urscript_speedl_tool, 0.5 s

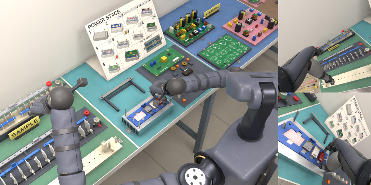R 101 1266 1070, 13 98 16, -69 -2 72, 28, tips 15 16 125, 15 75 126, 6 45 62, -10 43 56, -22 42 51. L -287 980 741, 0 100 0, 77 0 -64, 96, tips 15 12 123, 21 -106 124, 4 -106 125, -13 -107 122, -28 -104 102. Base. Camera 1333, 1 75 66, 100 -1 0

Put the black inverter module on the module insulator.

speedl(in_tool([-0.005, 0.001, -0.024, 0.00, 0.00, 0.00]), a=5) # right
rq_move(186) # right
set_thumb([0.000, 0.006, 0.000]) # right
set_index([0.000, 0.000, 0.000]) # right
set_middle([0.000, -0.003, 0.023]) # right
set_ring([0.000, -0.003, 0.015]) # right
set_little([0.000, -0.003, 0.012]) # right
speedl(in_tool([0.000, 0.000, 0.000, 0.00, 0.00, 0.00]), a=5) # left
rq_move(0) # left
set_thumb([0.000, 0.000, 0.000]) # left
set_index([0.000, 0.000, 0.000]) # left
set_middle([0.000, 0.000, 0.000]) # left
set_ring([0.000, 0.000, 0.000]) # left
set_little([0.000, 0.000, 0.000]) # left
set_base([0.000, 0.000, 0.000])
